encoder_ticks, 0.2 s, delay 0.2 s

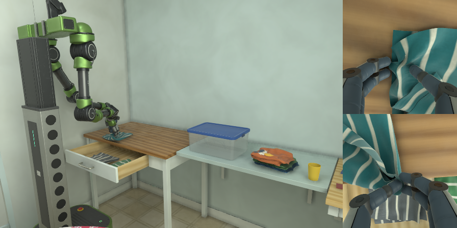R joints -23 -12 100 37 -59 95, 427 -27 852, 33 3 -95, 1 -100 -3, 0, tips 0 -5 141, 12 7 144, -12 7 144. L joints 5 23 50 44 -79 77, 583 182 799, 0 -5 -100, 6 -100 5, 32, tips 0 25 146, 12 -24 147, -12 -24 147. Torso joints 744. Base. Camera -812 -1598 1400, 77 61 -20, 62 -79 -2
1784,1907,3189,2467,1375,3127,0,0,-5,141,12,7,144,-12,7,144,2102,2312,2614,2546,1154,2926,32,0,25,146,12,-24,147,-12,-24,147,744,0,0,2048

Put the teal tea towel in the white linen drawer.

1784,1907,3190,2467,1375,3127,0,0,10,133,12,-7,138,-12,-7,137,2095,2299,2679,2524,1103,2922,34,0,27,146,12,-25,147,-12,-25,147,744,0,0,2048
